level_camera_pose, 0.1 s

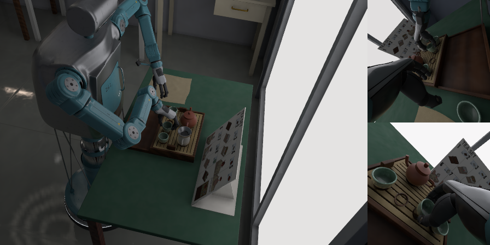R 11 1192 1161, 0 100 0, 98 0 -20, 43, tips 15 17 124, 22 74 125, 4 76 125. L -44 1158 1378, 0 100 0, -55 0 84, 62, tips 16 -8 124, 21 -85 125, 4 -85 125. Base. Camera 1280, 6 71 70, 100 -8 0
R503798540500600500598500480043t500500500i500500500m500500500 L489790594500600500445500584062t500500500i500500500m500500500 B500500500

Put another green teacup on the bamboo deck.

R502799540500600500598500480028t500513498i499492499m500495499
